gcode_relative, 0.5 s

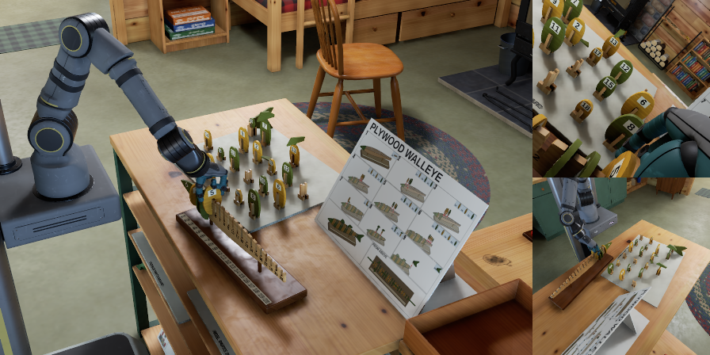R 375 -214 115, -3 11 -99, 99 13 -1, 30, tips 13 9 105, 12 66 105, 5 38 53. Base. Camera -118 -1549 1059, 36 76 -53, 90 -43 0

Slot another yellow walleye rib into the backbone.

G91 G1 X-0.6 Y-0.6 Z-12.3 A0.0 B0.0 C0.0 S14.5
